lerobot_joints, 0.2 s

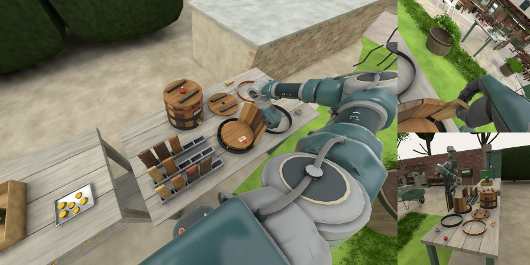R joints 67 84 -100 88 -105 94 -17, 291 -563 235, -2 -1 -100, -90 -43 2, 8, tips 16 35 124, 24 57 125, 8 57 125, -10 43 56, -22 42 51. Torso joints 899. Base. Head -31 58. Camera 111 -43 836, 45 -27 -85, -52 -85 0
{"j1.pos": 66.6, "j2.pos": 83.7, "j3.pos": -99.5, "j4.pos": 88.1, "j5.pos": -104.6, "j6.pos": 93.5, "j7.pos": -16.6, "grip.pos": 8, "thumb_x.pos": 15.9, "thumb_y.pos": 34.6, "thumb_z.pos": 124.1, "index_x.pos": 24.2, "index_y.pos": 57.3, "index_z.pos": 125.2, "middle_x.pos": 7.7, "middle_y.pos": 57.4, "middle_z.pos": 125.3, "ring_x.pos": -10.0, "ring_y.pos": 43.3, "ring_z.pos": 55.5, "little_x.pos": -21.7, "little_y.pos": 41.7, "little_z.pos": 50.8, "t1.pos": 898.8, "forward.pos": 0.0, "left.pos": 0.0, "turn_left.pos": 0.0, "pan.pos": -31.4, "tilt.pos": 57.8}

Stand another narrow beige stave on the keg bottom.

{"j1.pos": 66.3, "j2.pos": 82.0, "j3.pos": -99.3, "j4.pos": 84.4, "j5.pos": -103.9, "j6.pos": 92.6, "j7.pos": -19.5, "grip.pos": 0, "thumb_x.pos": 18.2, "thumb_y.pos": 57.9, "thumb_z.pos": 114.7, "index_x.pos": 21.5, "index_y.pos": 45.4, "index_z.pos": 120.5, "middle_x.pos": 5.9, "middle_y.pos": 45.4, "middle_z.pos": 119.4, "ring_x.pos": -10.1, "ring_y.pos": 43.7, "ring_z.pos": 55.3, "little_x.pos": -21.3, "little_y.pos": 41.7, "little_z.pos": 50.8, "t1.pos": 898.8, "forward.pos": 0.0, "left.pos": -0.1, "turn_left.pos": 0.0, "pan.pos": -31.4, "tilt.pos": 57.8}
